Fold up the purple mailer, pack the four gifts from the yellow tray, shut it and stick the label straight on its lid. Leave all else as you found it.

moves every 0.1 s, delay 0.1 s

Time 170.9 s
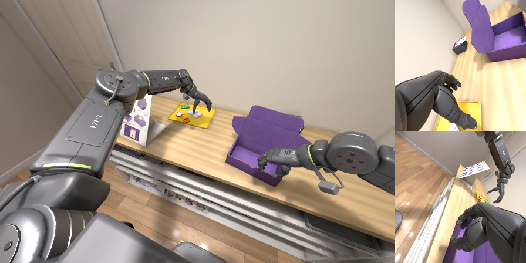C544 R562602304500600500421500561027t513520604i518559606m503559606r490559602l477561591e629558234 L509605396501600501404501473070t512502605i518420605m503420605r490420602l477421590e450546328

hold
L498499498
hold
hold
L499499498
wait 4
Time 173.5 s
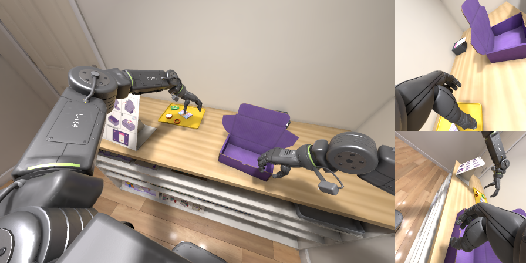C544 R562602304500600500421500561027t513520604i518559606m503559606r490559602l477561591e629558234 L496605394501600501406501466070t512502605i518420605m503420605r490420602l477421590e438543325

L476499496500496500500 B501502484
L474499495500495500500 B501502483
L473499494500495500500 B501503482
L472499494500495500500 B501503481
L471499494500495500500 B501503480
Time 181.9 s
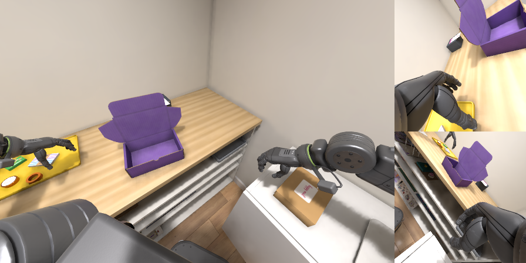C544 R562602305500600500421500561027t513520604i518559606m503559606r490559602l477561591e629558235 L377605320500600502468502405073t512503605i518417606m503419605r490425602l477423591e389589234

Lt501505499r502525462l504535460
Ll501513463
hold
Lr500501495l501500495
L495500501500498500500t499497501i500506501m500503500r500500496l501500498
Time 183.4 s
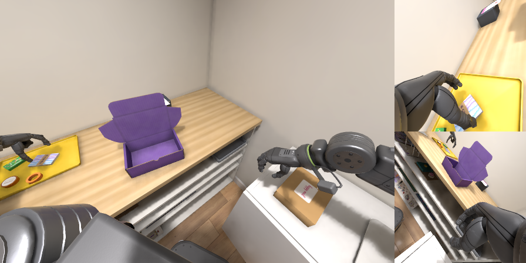C544 R562603305500600500421500561027t513520604i518559606m503559606r490559602l477561591e629558235 L342609330501600501505501400069t513501604i520421605m505419605r492467555l482467550e382571245

L483500503
hold
hold
hold
hold
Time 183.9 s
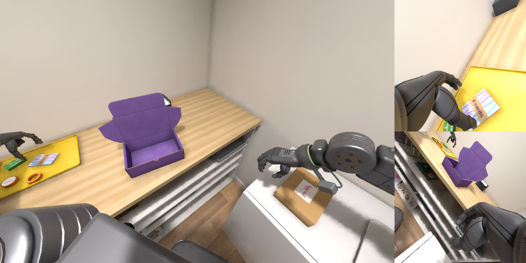C544 R562603305500600500421500561027t513520604i518559606m503559606r490559602l477561591e629558235 L334609333500600501514501401070t513502604i520420605m505420605r492467555l482467550e381570251

L500499499
hold
L500503499
L501517499
L501531499501501500500
L501539498
L501537498
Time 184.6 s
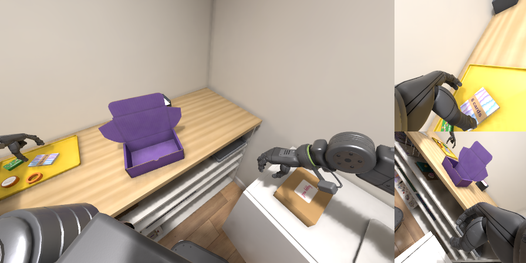C544 R562603305500600500421500561027t513520604i518559606m503559606r490559602l477561591e629558235 L333613333499600501514502401070t513502604i520420605m505420605r492467555l482467550e381571251

L501530498500500500500
L501521499
L500513499e502508504
L500507499
hold
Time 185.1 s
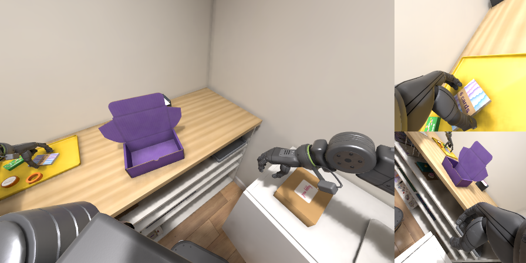C544 R562603305500600500421500561027t513520604i518559606m503559606r490559602l477561591e629558235 L334625333499600502513502401070t513502604i520420605m505420605r492467555l482467550e382575252

hold
hold
hold
Lt500494501i500504500m500504500
Lt500493501i500505500m500505500
hold
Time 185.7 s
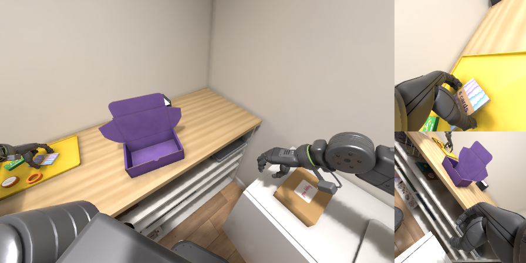C544 R562603305500600500421500561027t513520604i518559606m503559606r490559602l477561591e629558235 L333626333499600502513502401067t513501604i520422605m505421605r492467555l482467550e382576253

Lt500495500i500505500m500505500
Lt500496500i500505500m500505500
Lt500496500i500505500m500505500
Lt500495500i500505500m500505500
Lt500499500i500505500m500505500
Lt500498500i500501500m500501500
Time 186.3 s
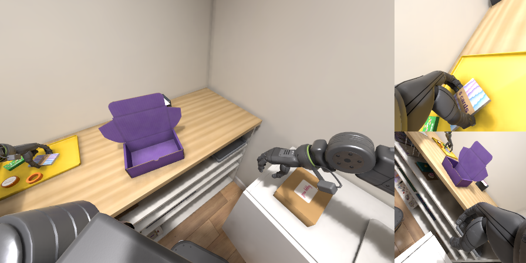C544 R562603305500600500421500561027t513520604i518559606m503559606r490559602l477561591e629558235 L333626333499600501513501401056t512498604i520430605m505429605r492467555l482467550e382576253

Lt501490500i500503500m500503499
Lt501482500i500506500m500506499r500500498l500500498
Lt501478499i499508499m500508498
Lt501480499i499508499r500500497
Lt501479498i499510499m500509498l501500498
Lr500500498
Lr500500498l501500498
Lr500500498l500500498
hold
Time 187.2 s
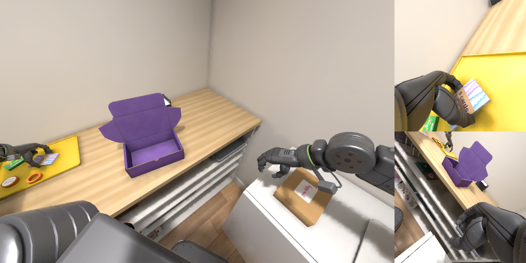C544 R562603305500600500421500561027t513520604i518559606m503559606r490559602l477561591e629558235 L333626333499600501513501401053t512496604i520431605m506431605r492467551l483467546e382576253

Lr500500498l500500498
Le499497499
Le497486498
Lr499499499l500499499e494474500
Le494466501
Le495462504
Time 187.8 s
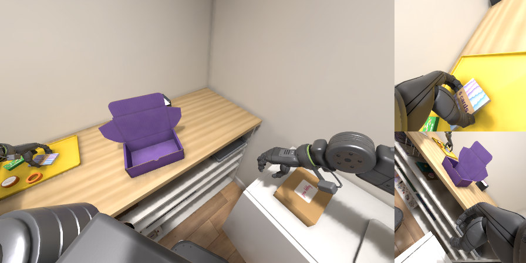C544 R562603305500600500421500561027t513520604i518559606m503559606r490559602l477561591e629558235 L333626333499600501513501401053t512496604i520431605m506431605r492467548l482467543e381572252

Le496465507
Lr500499499l500499500e498465509
Le498469512
Re500498501 L501500499e500470515
Le501473516
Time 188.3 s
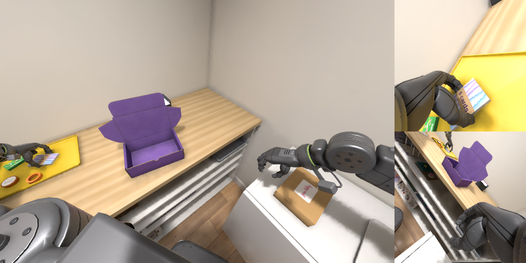C544 R562603305500600500421500561027t513520604i518559606m503559606r490559602l477561591e629558235 L333626333499600501513502401053t512496604i520431605m506431605r492465547l482466543e380559255

Le502475517
Le503478517
Le503481517
Le504482518
Le505483519
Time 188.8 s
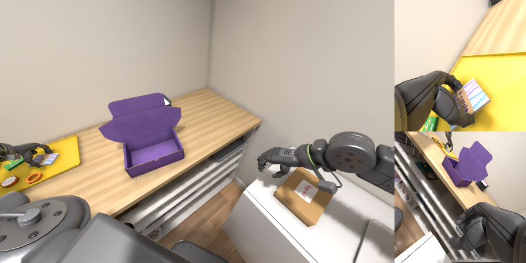C544 R562602305500600500421500561027t513520604i518559606m503559606r490559602l477561591e629558235 L334626333499600501513501401053t512496604i520431605m506430605r492465547l482465543e380549261

Le505485520
Le505488519
Le506489519
Le507489522
Lt502480499r500499499e507491522
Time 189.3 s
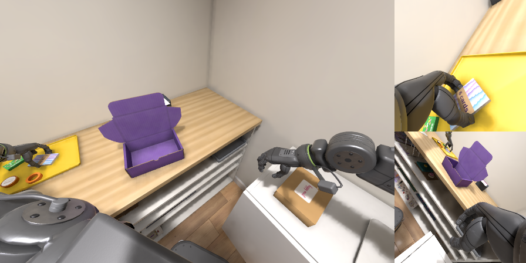C544 R562602305500600500421500561027t513520604i518559606m503559606r490559602l477561591e629558235 L333625333499600501513501401053t512495604i520431605m506430605r492465547l482465543e382543268

L500499499e508491520
L501488499e506487513
L502473499e508477508
L507453498501501500500e511462498
L517438496
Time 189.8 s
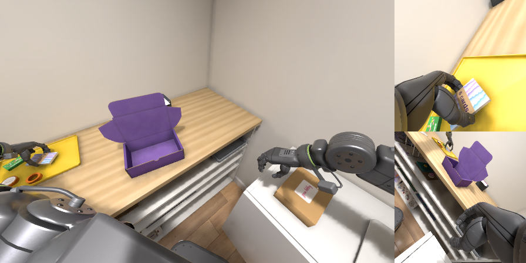C544 R562602305500600500421500561027t513520604i518559606m503559606r490559602l477561591e629558234 L334622332499600502514502401053t513496605i520431605m506430605r492464547l482465543e386538275

L538444493500503500500
L560460488500505499500
L577476485500507499500
L585486484500508499500
L588490482500508499500
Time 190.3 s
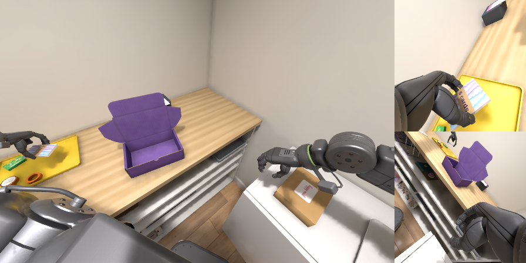C544 R562602305500600500421500561027t513520604i518559606m503559606r490559602l477561591e629558235 L351605330499600502509502400053t513496605i520431605m506430605r492464547l482465543e392517268

L590492482500508499500
L590492482500508499500
L590493482500508499500
L590493482499509499500
L590493482499509499500
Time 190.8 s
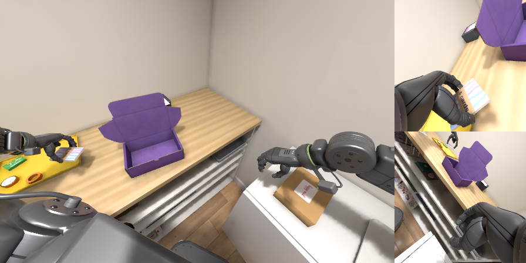C544 R562602305500600500421500561027t513520604i518559606m503559606r490559602l477561591e629558235 L384603324499600502500502400053t513496605i520431605m506430605r492464547l482465543e399505254

L590493487499509499500
L590494493500509499500
L587495507500510499500
L584497521500511499500
R500500499 L581498532500512499500
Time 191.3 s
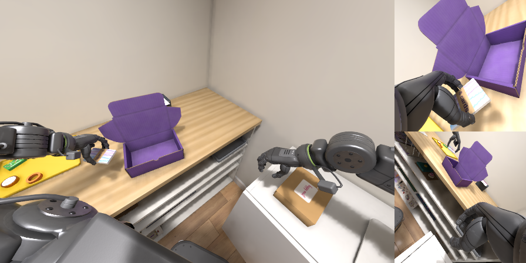C544 R562602305500600500421500561027t513520604i518559606m503559606r490559602l477561591e629558235 L418601322499600501488501401053t513496605i520431605m506430605r492464547l482465543e402503249

L580499539501512499500
L579499542501511499500
L578499543501511498500e505520574
L573507540501510498500e507528575
L566519536501509498500e505539573
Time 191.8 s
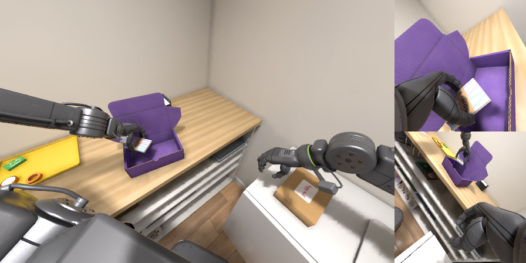C544 R562603305500600500421500561027t513520604i518559606m503559606r490559602l477561591e629558234 L447601337498600500473500404053t513496605i520431605m506430605r492464547l482465543e401506272

L548536526502507498500e496555563
L528549516e488565549
L512553508
L503550503
L500539501
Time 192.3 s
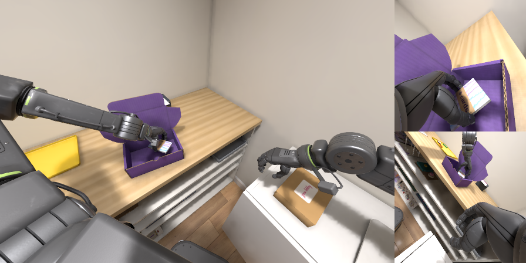C544 R562603305500600500421500561027t513520604i518559606m503559606r490559602l477561591e629558234 L463616345499600501465500406053t513496605i520431605m506430605r492464547l482465543e401524295

L500528500
L499517500
hold
hold
L500500499
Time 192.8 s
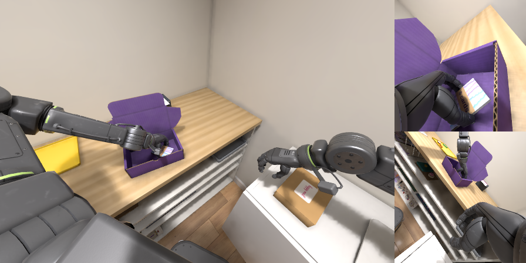C544 R562603305500600500421500561027t513520604i518559606m503559606r490559602l477561591e629558234 L462626345500600502466501406053t513496605i520431605m506430605r492464547l482465543e398537299

hold
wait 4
L501499500
hold
Lt501481498m499509499r500499500
hold
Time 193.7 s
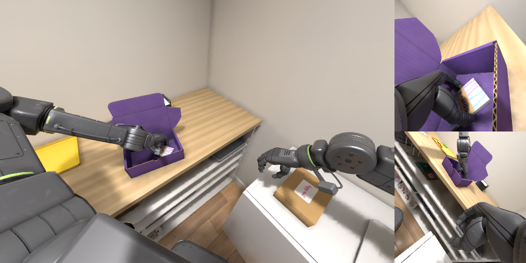C544 R562603305500600500421500561027t513520604i518559606m503559606r490559602l477561591e629558234 L463626346500600502466502406053t513496605i520431605m506430605r492464547l482465543e398537299

hold
L500498498t500484499i500508499m500507499
L500495498t500494500i500503500m500503500
L500482498t500501500i500499500m500499500
L499465499t500501500i500499500m500499500e504466488
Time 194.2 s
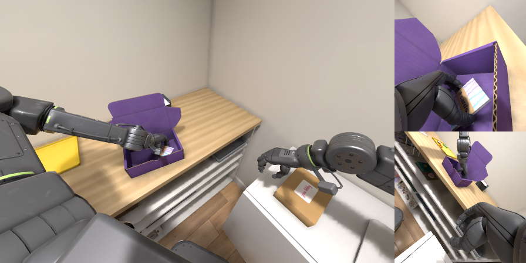C544 R562603305500600500421500561027t513520604i518559606m503559606r490559602l477561591e629558234 L463625346500600502466502406053t513496604i520430605m505430605r492464547l482465543e398537299

L497445497500499500500t500501500i500498500m500498500e509445478
L490433493499497500500t500502500i500498500m500498500e514429465
L472439483498491499500t500504500i500494500m500494500r500501501l500500501e509431449
L453454473496484499500t500503500r500502503
L437472464495479498500t500499500r500503504l500501504
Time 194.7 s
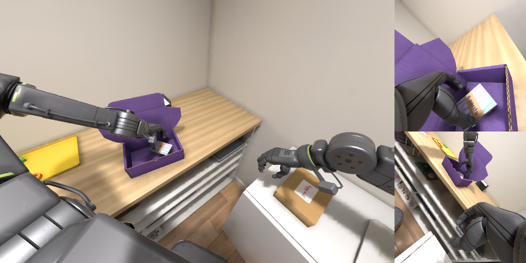C544 R562603305500600500421500561027t513520604i518559606m503559606r490559602l477561591e629558234 L460608344501600501468501405061t512500604i520427605m505427605r492464547l482465543e401519290

L428484459495476498500t500498500r500501505l500501503
L424491457494474498500e500474427
L424494456494474498500r500500502l501501503e499482426
L424495455494474498500r500500502e500492427
L424495456494473498500e499499429
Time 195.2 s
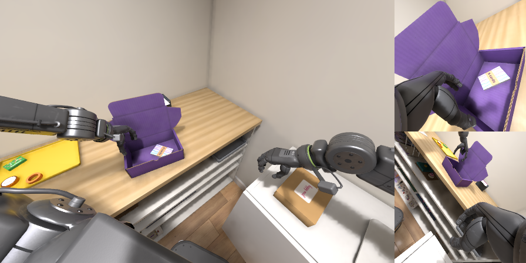C544 R562603305500600500421500561027t513520604i518559606m503559606r490559602l477561591e629558234 L435600330504600496497496400064t513499604i520423605m505423605r492466553l482467547e400506262

L422498460495471499500r500500502l500500501e495512432
L420501466496467500500l500500501e490524439
L420505474497463501500e488527455
L420509482498459503500e487525474
L420511488499457505500
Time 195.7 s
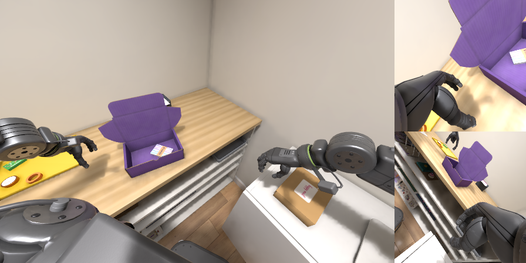C544 R562602305500600500421500561027t513520604i518559606m503559606r490559602l477561591e629558235 L406599316509599494535491407064t513499604i520423605m505423605r492466555l482467550e397510237

L421512493499456506500
L421511494500455506500
L421511495500455506500
L421511495501455507500
L421511495500455507500
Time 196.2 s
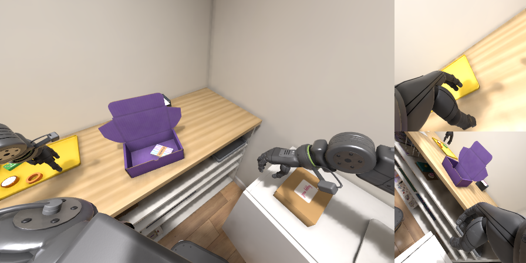C544 R562603305500600500421500561027t513520604i518559606m503559606r490559602l477561591e629558235 L376604313507600497580493441064t513499604i520423605m505423605r492466555l482467550e392517237

L422511495500455507500
L425510495500456507500e488515538
L441508496501465506500e490514532
L460505497501476505500
L479502498
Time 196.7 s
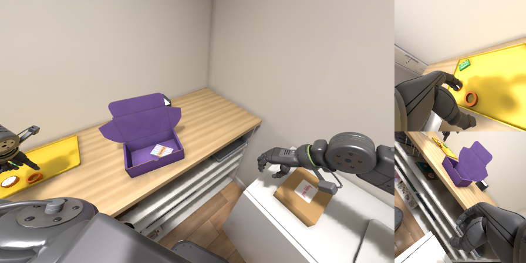C544 R562603305500600500421500561027t513520604i518559606m503559606r490559602l477561591e629558235 L348608312501600500600499493064t513499604i520423605m505423605r492466555l482467550e388523248

hold
L496499498
hold
hold
hold
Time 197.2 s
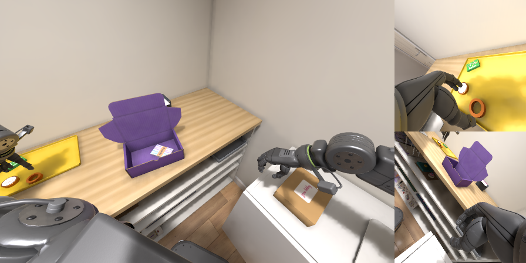C544 R562603305500600500421500561027t513520604i518559606m503559606r490559602l477561591e629558235 L342609312498600500600502504064t513499604i520423605m505423605r492466555l482467550e386525251

L500507498500494500500t500496500i500503500m500503500
L500515498500488500500i500502500m500501499
L499521497500482500500t500490500i500505500m500504499r500500499l500500499
L499524498500481500500t500498500i500501500m500501500r499500500l500500501
L499528498500486500500t500492500i500505500m500505500r500500499l500500499
L500531498t500502500i500501500m500501500r500500501l500500501
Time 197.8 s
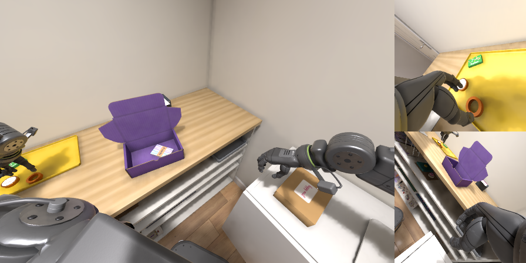C544 R562603305500600500421500561027t513520604i518559606m503559606r490559602l477561591e629558235 L342615311498600500598502519053t513492604i520427605m505426605r492466555l482467550e385528256

L500528498i500499500
L501522498i500498500
L501514498500499501500
L501508499
hold
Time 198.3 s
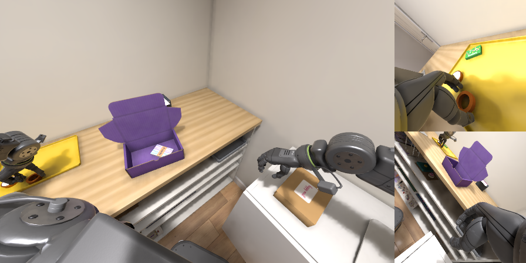C544 R562603305500600500421500561027t513520604i518559606m503559606r490559602l477561591e629558235 L341625311498600500597502525054t513494604i520427605m505427605r492466556l482467550e384534261

L500501499500500500500
hold
hold
hold
Lt500494500i500505500m500505500
hold
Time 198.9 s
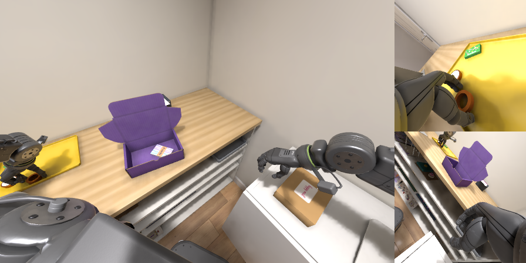C544 R562603305500600500421500561027t513520604i518559606m503559606r490559602l477561591e629558235 L341626311498600500597502526055t513494604i520427605m505427605r492466556l482467550e383534261

Li500505500
Lt500495500i500505500m500505500
Lt500496500i500505500
Lt500496500i500505500m500504500
Lt500496500i500505500m500504500
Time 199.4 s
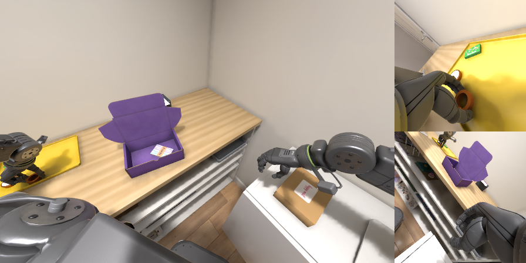C544 R562603305500600500421500561027t513520604i518559606m503559606r490559602l477561591e629558235 L341626311498600500597502526041t513489604i520435605m505435605r492466556l482467550e383534261

Lt500501500i500505500m500499500
Lt500495500i500502500m500501500l500500499
Lt501488498i499504499m500504499r500500498l500500498
Lt501480496i499507498m500508498l501500498
Li499508498r500500497l501500498
Lt501482497i499510498m500510498l501499498
Lr500500498l501500498
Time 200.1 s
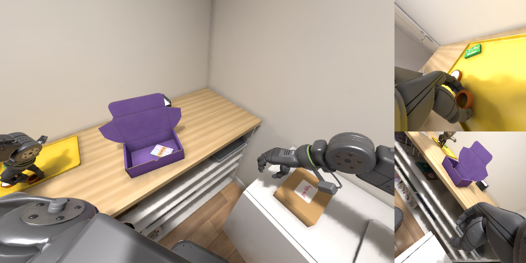C544 R562603305500600500421500561027t513520604i518559606m503559606r490559602l477561591e629558235 L341626311498600500597502526036t513486604i520438605m505436605r492466553l483467548e383534261

Lr500500498l500500498
Lr500500498l500500498
hold
Lr500500498l500500498
hold
L501493499
L501480499r500499498l500499499
L505466499500504500500
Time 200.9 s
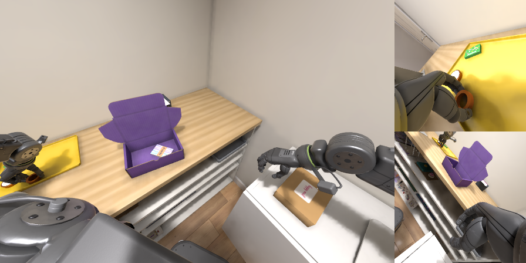C544 R562603305500600500421500561027t513520604i518559606m503559606r490559602l477561591e629558235 L341625311498600500597502526036t513486604i520438605m505437605r492467549l482467544e384534261

L514453501500511500500
L526455503500522500500
L537466506500532500500
L545480508500539500500r499499499l500499499
L550489510500542500500
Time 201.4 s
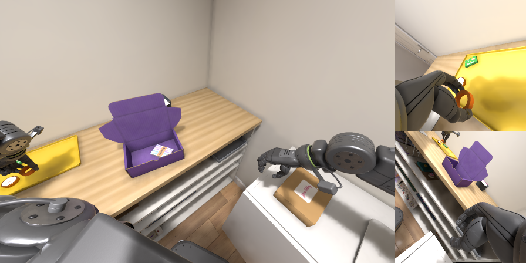C544 R562603305500600500421500561027t513520604i518559606m503559606r490559602l477561591e629558235 L349611313498600500600502504036t513486604i520438605m505437605r492466548l482466543e386525253

L552493510500544500500
L553494510500545499500
L554494509500545499500
L554494509500545499500
L554495509500545499500
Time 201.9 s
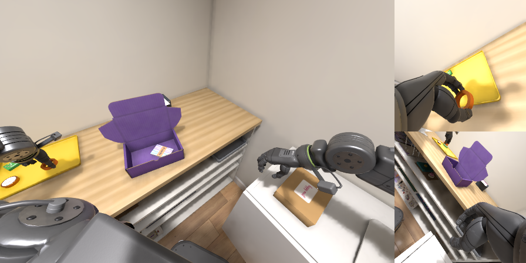C544 R562603305500600500421500561027t513520604i518559606m503559606r490559602l477561591e629558235 L368608317498600500586502449036t513486604i520438605m505437605r491465547l482465543e390519245

L553495509500545499500
L552495508500545499500
L552494507501545499500
L552493505501545499500
L552493504501546499500
